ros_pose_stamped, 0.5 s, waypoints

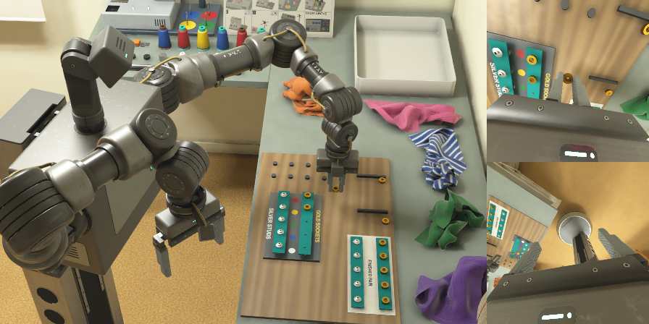R 372 -211 456, 0 0 -100, -50 -86 0, 110. L 497 433 83, 1 0 -100, 97 24 1, 18. Base. Camera 790 -994 1452, -28 70 -66, 94 35 -3
right_pose: {position: {x: 0.3718, y: -0.2115, z: 0.4563}, orientation: {x: 0.965, y: -0.261, z: 0.001, w: 0.000}}
right_gripper: {position: 0.1100}
left_pose: {position: {x: 0.4965, y: 0.4329, z: 0.0832}, orientation: {x: 0.615, y: 0.789, z: 0.004, w: 0.002}}
left_gripper: {position: 0.0184}
base: {forward: 0.0000, left: 0.0000, turn_left: 0.000}

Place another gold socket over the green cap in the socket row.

right_pose: {position: {x: 0.3720, y: -0.2118, z: 0.4560}, orientation: {x: 0.965, y: -0.261, z: 0.001, w: 0.000}}
left_pose: {position: {x: 0.4498, y: 0.3344, z: 0.0781}, orientation: {x: 0.614, y: 0.789, z: -0.001, w: 0.001}}
left_gripper: {position: 0.0144}
base: {forward: 0.0001, left: 0.0000, turn_left: 0.000}
